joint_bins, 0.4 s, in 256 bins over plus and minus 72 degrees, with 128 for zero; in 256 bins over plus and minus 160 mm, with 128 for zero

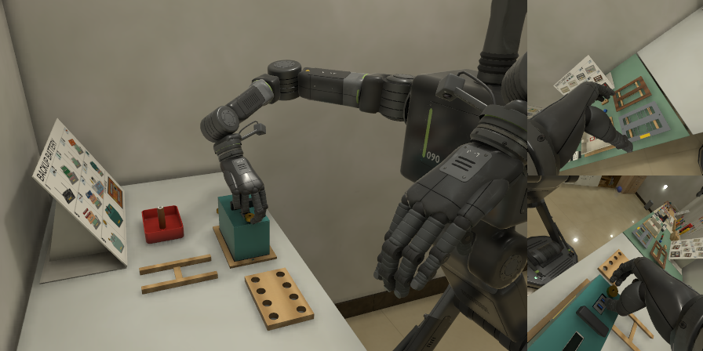R joints 94 61 -102 97 126 -67 -73, 412 -242 124, -1 0 -100, -15 99 0, 32, tips 15 23 125, 23 70 125, 7 70 125, -10 40 66, -21 39 59. L joints 86 63 -49 119 76 -101 49, 418 282 339, 0 0 -100, -100 0 0, 96, tips 15 12 123, 21 -106 124, 4 -106 125, -13 -107 122, -28 -104 102. Torso joints 361. Base. Camera 751 561 627, -38 -82 -42, -91 42 0

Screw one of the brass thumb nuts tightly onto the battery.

127 108 130 108 129 89 77 86 128 128 128 128 128 128 128 128 128 128 128 128 128 128 128 130 128 128 127 129 127 128 255 128 128 128 128 128 128 128 128 128 128 128 128 128 128 128 124 128 128 128
